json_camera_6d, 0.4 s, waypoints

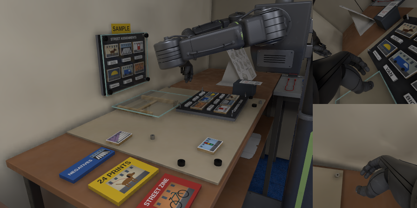R 137 -246 1435, 3 95 32, -42 -28 87, 26, tips 13 20 104, 20 58 105, 6 59 106, -8 34 55, -18 33 50. L 160 -122 1158, 2 94 33, -47 30 -83, 23, tips 13 -21 104, 20 -57 105, 5 -57 105, -9 -34 56, -18 -33 50. Base. Camera 394, -2 -95 -32
{"right": {"position": [0.137, -0.246, 1.435], "rotation": [-0.908, 0.156, -0.389, -0.418, -0.278, 0.865], "gripper": 0.026, "thumb": [0.013, 0.020, 0.104], "index": [0.020, 0.058, 0.105], "middle": [0.006, 0.059, 0.106], "ring": [-0.008, 0.034, 0.055], "little": [-0.018, 0.033, 0.050]}, "left": {"position": [0.160, -0.122, 1.158], "rotation": [0.884, 0.137, -0.446, -0.467, 0.301, -0.832], "gripper": 0.023, "thumb": [0.013, -0.021, 0.104], "index": [0.020, -0.057, 0.105], "middle": [0.005, -0.057, 0.105], "ring": [-0.009, -0.034, 0.056], "little": [-0.018, -0.033, 0.050]}, "base": [0.000, 0.000, 0.000]}

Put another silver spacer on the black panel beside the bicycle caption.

{"right": {"position": [0.089, -0.149, 1.472], "rotation": [-0.978, 0.087, -0.190, -0.208, -0.312, 0.927], "gripper": 0.026, "thumb": [0.013, 0.021, 0.104], "index": [0.020, 0.058, 0.105], "middle": [0.006, 0.059, 0.105], "ring": [-0.008, 0.034, 0.055], "little": [-0.018, 0.033, 0.050]}, "left": {"position": [0.061, -0.073, 1.030], "rotation": [0.883, 0.133, -0.450, -0.469, 0.296, -0.833], "gripper": 0.023, "thumb": [0.013, -0.021, 0.104], "index": [0.020, -0.057, 0.105], "middle": [0.005, -0.057, 0.105], "ring": [-0.009, -0.034, 0.056], "little": [-0.018, -0.033, 0.050]}, "base": [0.000, 0.000, 0.000]}
